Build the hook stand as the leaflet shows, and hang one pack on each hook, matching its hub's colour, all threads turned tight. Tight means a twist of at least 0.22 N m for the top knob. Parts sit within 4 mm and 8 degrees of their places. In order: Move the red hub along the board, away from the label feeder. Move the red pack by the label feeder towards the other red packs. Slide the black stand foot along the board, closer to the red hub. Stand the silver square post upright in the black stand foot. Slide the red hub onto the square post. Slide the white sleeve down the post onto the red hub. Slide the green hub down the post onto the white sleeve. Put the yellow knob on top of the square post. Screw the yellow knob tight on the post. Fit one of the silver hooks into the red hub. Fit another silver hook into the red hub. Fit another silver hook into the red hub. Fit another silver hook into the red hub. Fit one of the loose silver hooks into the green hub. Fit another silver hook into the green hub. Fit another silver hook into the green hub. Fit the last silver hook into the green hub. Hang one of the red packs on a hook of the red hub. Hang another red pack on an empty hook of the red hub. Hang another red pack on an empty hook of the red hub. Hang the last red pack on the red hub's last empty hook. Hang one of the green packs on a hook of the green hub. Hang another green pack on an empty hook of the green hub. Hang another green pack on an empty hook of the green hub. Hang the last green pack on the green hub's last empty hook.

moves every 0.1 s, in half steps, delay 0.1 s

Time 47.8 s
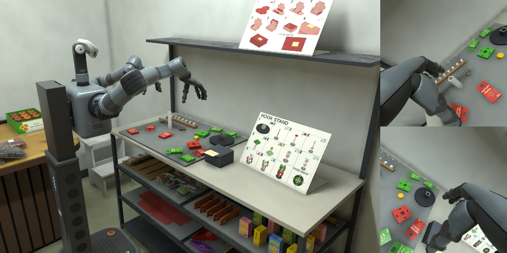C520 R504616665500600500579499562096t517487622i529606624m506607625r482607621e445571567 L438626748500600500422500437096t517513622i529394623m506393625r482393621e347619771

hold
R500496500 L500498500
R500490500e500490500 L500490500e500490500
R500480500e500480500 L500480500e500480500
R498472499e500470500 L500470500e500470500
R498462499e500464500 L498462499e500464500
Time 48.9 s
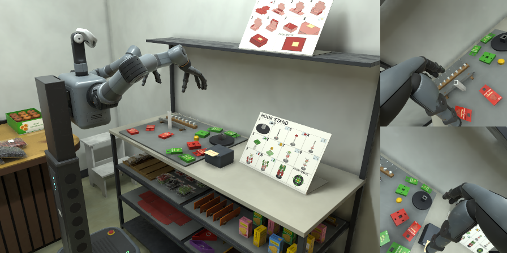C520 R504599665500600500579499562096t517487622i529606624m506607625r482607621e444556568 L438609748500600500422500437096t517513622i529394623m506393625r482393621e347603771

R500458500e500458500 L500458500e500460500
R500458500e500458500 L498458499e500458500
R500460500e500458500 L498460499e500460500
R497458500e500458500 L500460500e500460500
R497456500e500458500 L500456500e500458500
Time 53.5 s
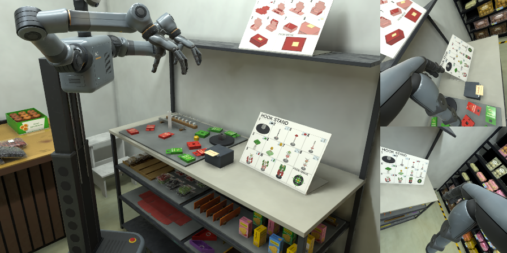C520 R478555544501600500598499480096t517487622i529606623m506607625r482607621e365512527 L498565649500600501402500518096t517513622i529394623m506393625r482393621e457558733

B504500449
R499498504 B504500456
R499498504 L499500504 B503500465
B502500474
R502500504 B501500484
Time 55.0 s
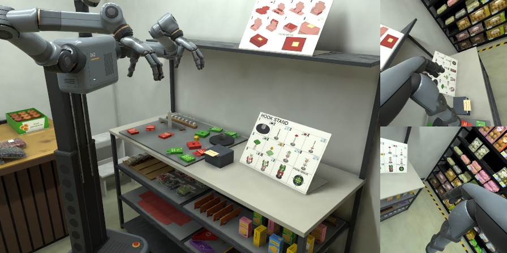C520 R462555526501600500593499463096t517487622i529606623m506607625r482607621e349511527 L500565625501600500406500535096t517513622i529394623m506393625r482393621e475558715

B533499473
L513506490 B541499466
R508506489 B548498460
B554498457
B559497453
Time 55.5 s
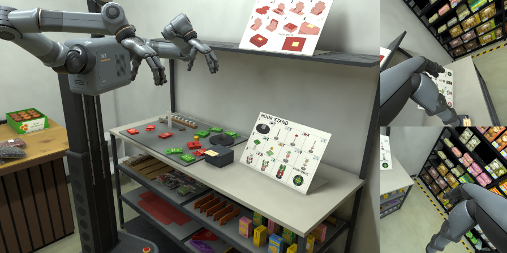C520 R467555504501600500587499451096t517487622i529606623m506607625r482607621e354511521 L518565597500600500412500547096t517513622i529394623m506393625r482393621e504558690

B561497451
B563497450
L500500497 B562497452
B560497453
B556498455
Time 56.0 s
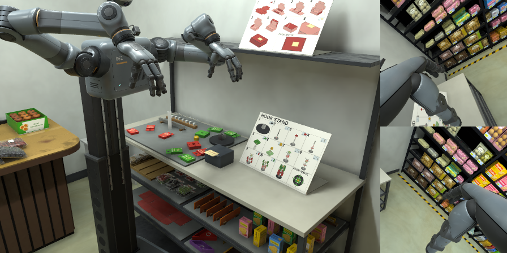C520 R469555473500600500577500436096t517487622i529606623m506607625r482607621e361511511 L537565555500600500422500563096t517513622i529394623m506393625r482393621e540558649

B551498459
B544498464
B537499470
B528499479
B518499486
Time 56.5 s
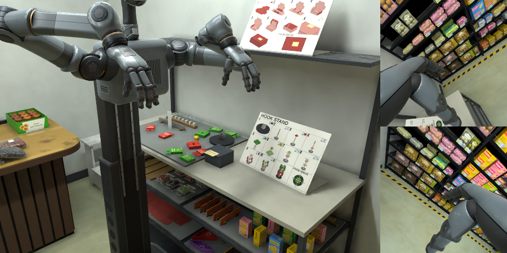C520 R467556451500600500568500427096t517487622i529606623m506607625r482607621e365511503 L545565524500600501431500572096t517513622i529394623m506393625r482393621e560558617

R501496508 L498498509 B508500493
B499500499
B489500500
B480500499
R492496507 B471500498
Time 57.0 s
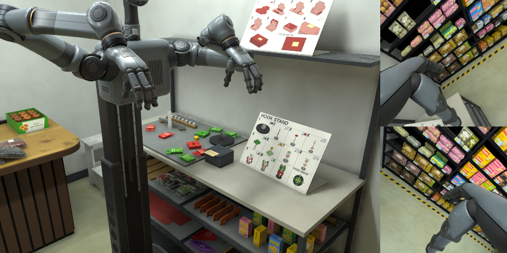C520 R466555453500600500567500426096t517487622i529606623m506607625r482607621e363510506 L543566525500600501431500573096t517513622i529394623m506393625r482393621e558558618

B464500497
B456500497
B450500498
B444500498
B439500499
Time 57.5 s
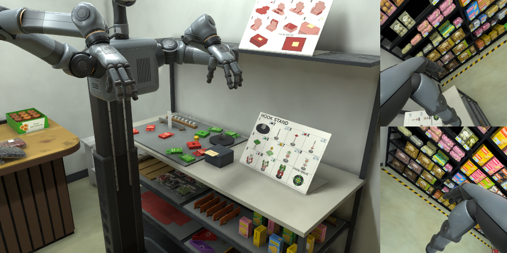C520 R448555471500600500567500426096t517487622i529606623m506607625r482607621e346511524 L526565543500600501432500573096t517513622i529394623m506393625r482393621e542558636

B434500499
B432500500
B430500500
B430500500
B430500500
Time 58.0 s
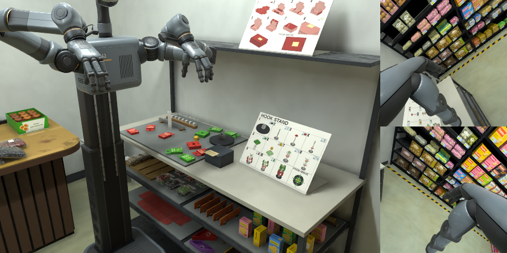C520 R422555499501600500567499426096t517487622i529606623m506607625r482607621e321511551 L500565571500600500432500573096t517513622i529394623m506393625r482393621e517558663

B432500500
B434500500
B438500500
B443500501
B449500501
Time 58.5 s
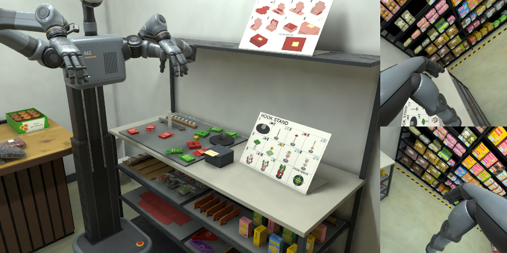C520 R398555525501600499567499426096t517487622i529606623m506607625r482607621e298511577 L476565597501600500432500573096t517513622i529394623m506393625r482393621e493558689

B456500500
B463500500
B471500500
B480500500
B488500500
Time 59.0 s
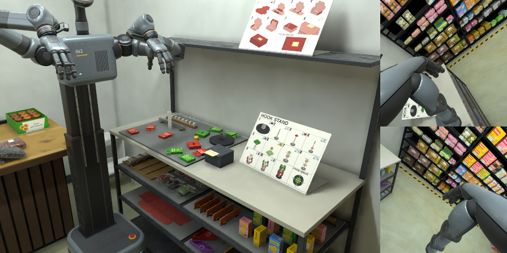C520 R386555538501600499567499426096t517487622i529606623m506607625r482607621e285511590 L464565610501600500432500573096t517513622i529394623m506393625r482393621e481558702

hold
hold
hold
hold
hold
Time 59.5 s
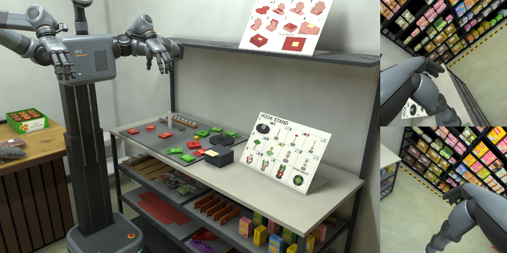C520 R386555538500600500567500426096t517487622i529606623m506607625r482607621e284511591 L464566610500600501432500573096t517513622i529394623m506393625r482393621e480558703

R496498505
hold
hold
hold
hold
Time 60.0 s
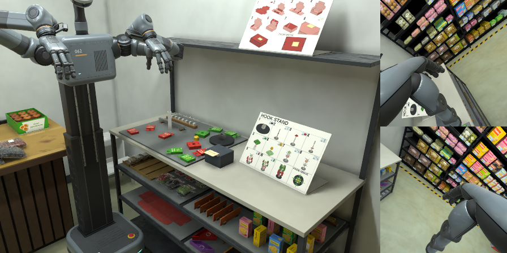C520 R385555539501600499567499426096t517487622i529606623m506607625r482607621e284511591 L463565611500600500432500573096t517513622i529394623m506393625r482393621e480558703

Lm500504500
Lm500524498r501516502
Lm500550481r504543493
Li500501500m500556457r505562466
Lm500537457r503549448
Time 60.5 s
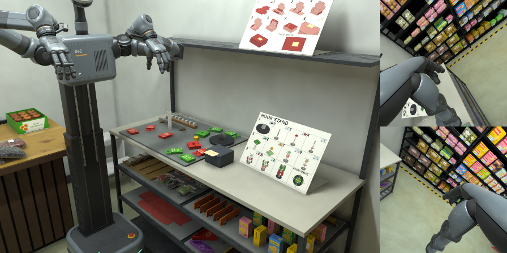C520 R386555539501600500567499426096t517487622i529606623m506607625r482607621e284511591 L463565611500600500432500573078t517513622i529394624m506442607r486436613e480558703

Lm500514472r501524457
Lm500503491r500505479
Lm500501494r500501493
Lt500499500i500503501r500500495
L512514504495488506500t500498501i499505502
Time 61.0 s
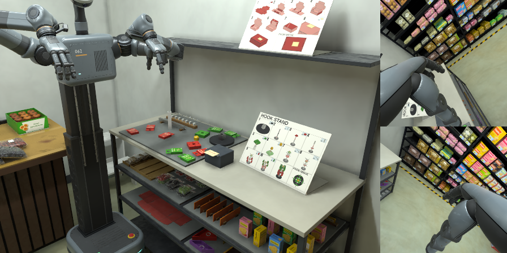C520 R386555538500600500567499426096t517487622i529606623m506607625r482607621e284511591 L464565611500600500432500573071t517513622i529395624m506456576r487460569e480558703

L528534509489474512500t500496501i500503501
L550556510485464514500t500497501
L567568507484460515500
L576576509484460515500
L576576512486462512500
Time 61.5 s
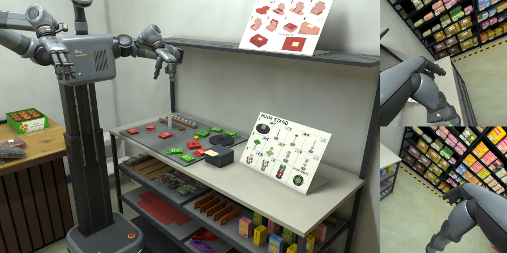C520 R386555539501600500567499426096t517487622i529606623m506607625r482607621e284511591 L477580612490598486412498548064t517509623i528403626m506456575r487460567e478567714

L572578514487464508500
L568578519488466506500
L567578525491468506500e485524541
L565578531492470504500e485520541
L561580535492472501500e482524541
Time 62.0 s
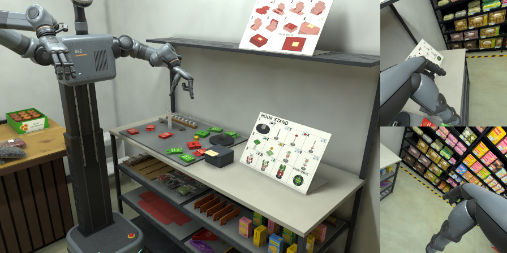C520 R386555538501600500567499426096t517487622i529606623m506607625r482607621e284511591 L496601618490596473402495519064t517509623i528403626m506456575r487460567e474575725

L556580542492474501500e480522540
L551580548493476500500e479520542
L548580553496476499500e477520540
L540580557496478499500e477516540
L535578561496480499500
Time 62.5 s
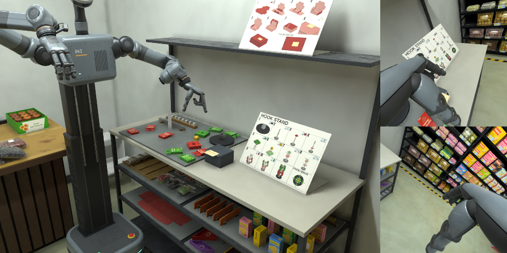C520 R386555538501600500567499426096t517487622i529606623m506607625r482607621e284511591 L510623631497594465400495497064t517509623i528403626m506456575r487460567e468580736

L531578565496480499500
L526574569497482498500
L520574574498484496500
L513574577497484498500e471506543
L506572579498484499500e472502541
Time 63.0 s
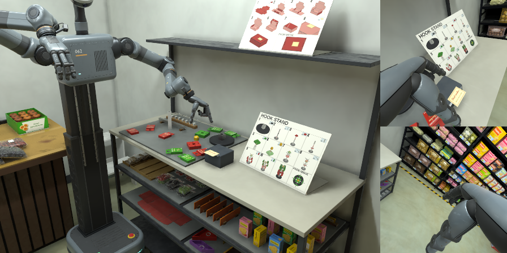C520 R386555539501600500567499426096t517487622i529606623m506607625r482607621e284511591 L516644650504593462402497481064t517509623i528403626m506456575r487460567e460584748

L500570580500486497500
L495568581500488497500
L491568583500490500500
L485566584500490500500
L481564583500492500500e465498534
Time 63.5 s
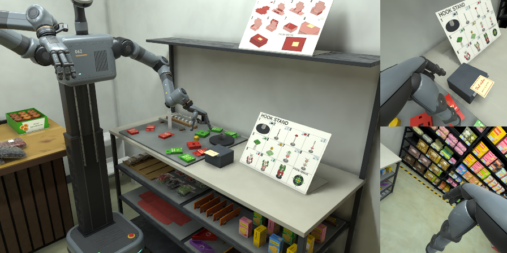C520 R386555538501600500567499426096t517487622i529606623m506607625r482607621e284511591 L515662672509592463404498471064t517509623i528403626m506456575r487460567e451585759

L476562582503492500500e466496532
L472562581503492502500e464502528
L468562576503494502500e463506527
L467560571503496502500e466506522
L472554554502496504500e474510511
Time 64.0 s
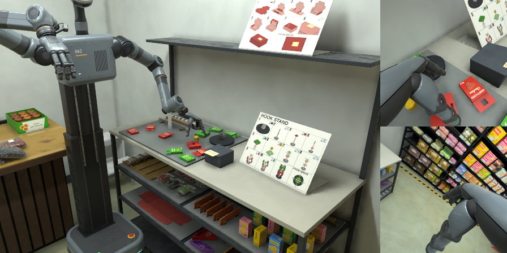C520 R386555539500600500567499426096t517487622i529606623m506607625r482607621e284511591 L507679693510593466406497465064t517509623i528403626m506456575r487460567e441585766

L482542531502496504500
L490524513
L498508503502500501500
hold
hold
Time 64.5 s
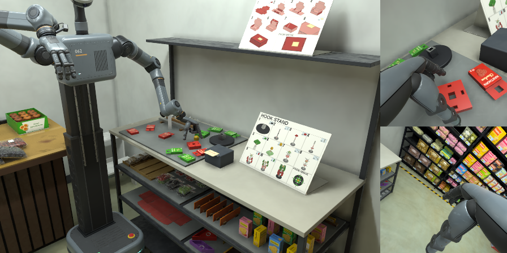C520 R386555538500600500567499426096t517487622i529606623m506607625r482607621e284511591 L504685698508594467407496464064t517509623i528403626m506456575r487460567e439587766

L500514500t500496501i500497499
L500530500t500492501i500500499
L500538500i500500499
L501538498501502498500i500499499
L500534500t500497499i501497498
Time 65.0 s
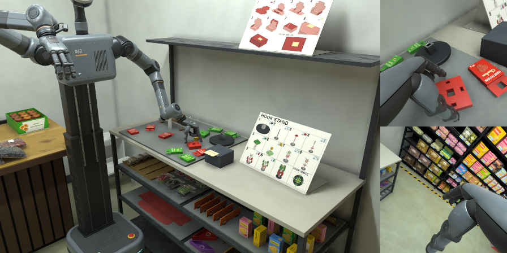C520 R386555539500600500567499426096t517487622i529606623m506607625r482607621e284511591 L505692698508594467407496464054t517502624i528407627m506456575r487460567e437593763

L498526499500500500500t500497500i501497498
L498514499t500496500i501492498
Lt500495500
hold
Lt499500500
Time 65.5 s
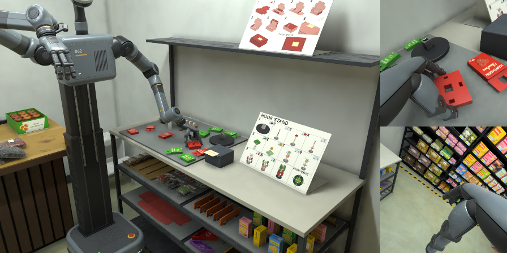C520 R386555539501600500567499426096t517487622i529606623m506607625r482607621e284511591 L504696697508594467407496464052t517496624i528401626m506456575r487460567e436595761

Lt500492501i500507502m500500499r500500499
Lt501482500i499518503m500500497r500500497
Lt501474498i498525502
Lt501475498i498522501m500500497r500500497
Lt502474498i499519501m500500497r500500497
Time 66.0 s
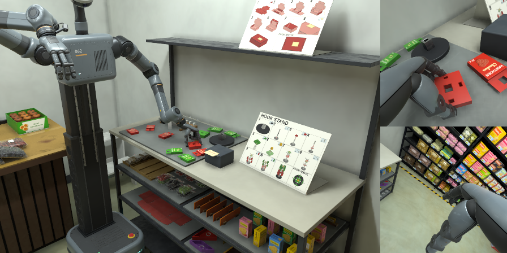C520 R386555539501600500567499426096t517487622i529606623m506607625r482607621e284511591 L505695697509594467407496464047t515495624i528409627m506456572r487460564e436595762

L499500502t504473498m500500497r500500497e507494500
L500486500t505474498i499516500m500500497r500500497
L500468500i499516500m500500497r500500497
L502458501
L496454502t505473498m500500497r500499498
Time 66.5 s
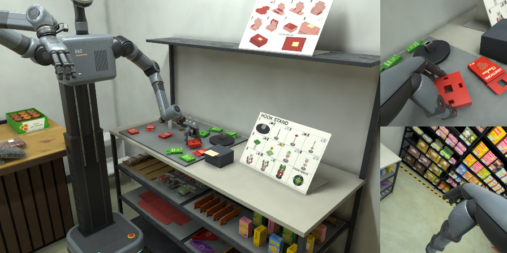C520 R386555538500600500567499426096t517487622i529606623m506607625r482607621e284511591 L504691698508594467407496464047t515496624i527409628m506456567r487460559e437592763

L484446508
L465444517502500501500e498446536
L439456529t504473498i499516500m500499498r500499499e485446541
L416474540e466456542
L406492542e451470539
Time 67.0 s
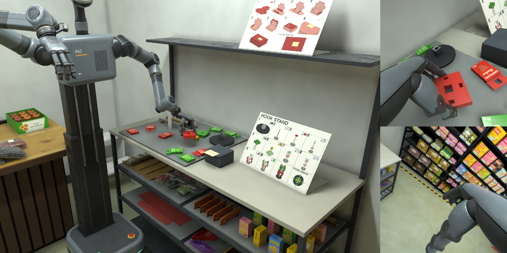C520 R386555538500600500567499426096t517487622i529606623m506607625r482607621e284511591 L494679702508594468407496464047t516496624i527409628m506455564r487458558e436581772

L405508541500498500500r500499499e445484531
L412528534498498499500e446504519
L427542525e453516510
L456542515
L481534506499500502500
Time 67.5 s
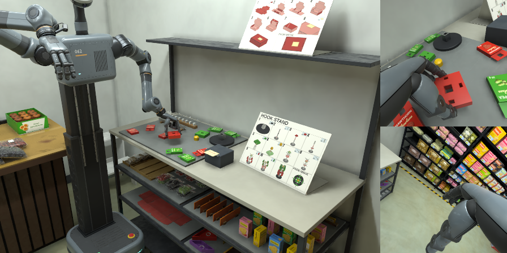C520 R385555539501600500567499426096t517487622i529606623m506607625r482607621e284511591 L471685711509594468407496464048t516496624i527409628m506455564r486457557e421579778

L494520501
hold
hold
hold
L502518501e484518495
L502538501e470538487
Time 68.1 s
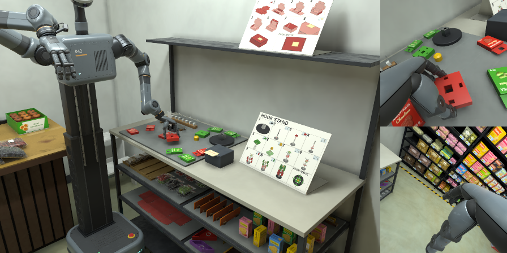C520 R386555539500600500567499426096t517487622i529606623m506607625r482607621e284511591 L471688711508594467407496464048t516496624i527409628m506455564r486457557e419583777

L500536500e475536487
L500524500e488522489
L500512500e496510495
Le500502497
hold
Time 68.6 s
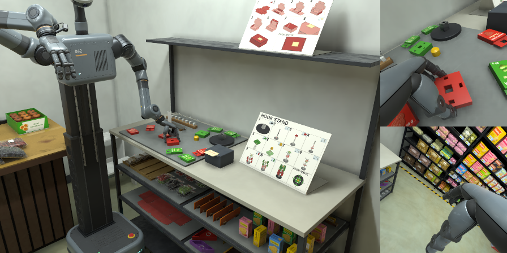C520 R386555539501600500567499426096t517487622i529606623m506607625r482607621e284511591 L471695711508594467407496464048t516496624i527409628m506455564r486457557e416588775

hold
L500502500t503479499i499512501
Lt501493500i500504500
Lt500501500i500499500
Lt500501500i500498500
Lt500501500i500497499
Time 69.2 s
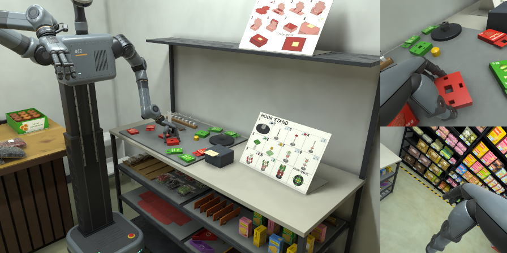C520 R386555539500600500567499426096t517487622i529606623m506607625r482607621e284511591 L471696712509594467407496463050t516499624i528409627m506455564r486457557e416588775

Lt500501500i500497499
hold
hold
Lt501500501i501496499
Li501495499
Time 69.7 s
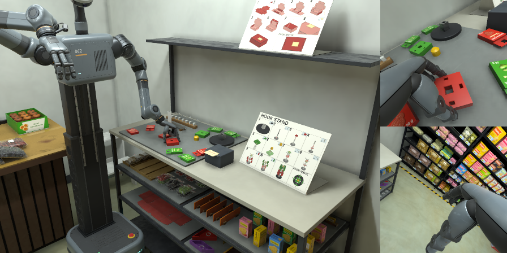C520 R386555539501600500567499426096t517487622i529606623m506607625r482607621e284511591 L471696712509594467407496463052t515501624i528409627m506455564r486457557e416588775

Lt501499501i501494499
hold
Lt500499500i500499500
L502498501i500503501
L502496501i500505501
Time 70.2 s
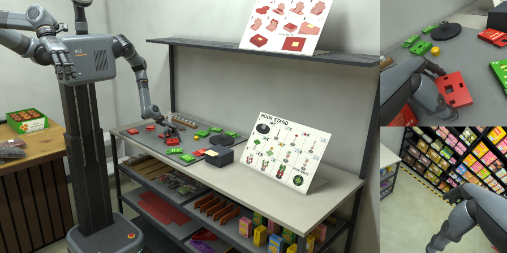C520 R386555539500600500567499426096t517487622i529606623m506607625r482607621e284511591 L471696712508594467407495463054t516500624i528405627m506455564r486457557e416588775

L500486500i500505501
L500474500i500504501
L500468500
L500466500t500505499i500498499m500501504r500501503
L500468500t501507499i501493498m500500506r500502506e509476512
